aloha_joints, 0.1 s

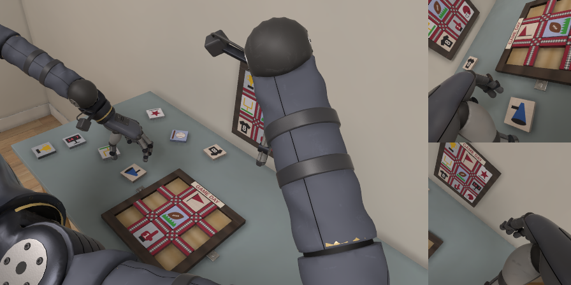R joints 119 71 -75 117 -89 98 -135, 436 -312 377, 0 0 -100, 100 0 0, 96, tips 15 -12 123, 21 106 124, 4 106 125, -13 107 122, -28 104 102. L joints 108 53 -127 125 62 -34 41, 451 137 65, -1 0 -100, -70 72 1, 72, tips 15 -3 125, 24 -90 126, 6 -90 125, -10 -40 66, -22 -39 59. Torso joints 634. Camera 9 -491 721, 63 47 -62, 64 -77 7
[1.889, 0.927, -2.213, 2.186, 1.077, -0.592, 0.707, 0.75, 0.015, -0.003, 0.125, 0.024, -0.090, 0.126, 0.006, -0.090, 0.125, -0.010, -0.040, 0.066, -0.022, -0.039, 0.059, 2.080, 1.248, -1.306, 2.044, -1.547, 1.711, -2.349, 1.00, 0.015, -0.012, 0.123, 0.021, 0.106, 0.124, 0.004, 0.106, 0.125, -0.013, 0.107, 0.122, -0.028, 0.104, 0.102, 0.634]

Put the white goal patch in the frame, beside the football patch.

[1.962, 0.963, -2.304, 2.110, 1.428, -0.478, 0.208, 0.75, 0.015, -0.003, 0.125, 0.024, -0.090, 0.126, 0.006, -0.091, 0.125, -0.010, -0.040, 0.066, -0.021, -0.039, 0.059, 2.080, 1.246, -1.306, 2.046, -1.548, 1.712, -2.347, 1.00, 0.015, -0.012, 0.123, 0.021, 0.106, 0.124, 0.004, 0.106, 0.125, -0.013, 0.107, 0.122, -0.028, 0.104, 0.102, 0.634]
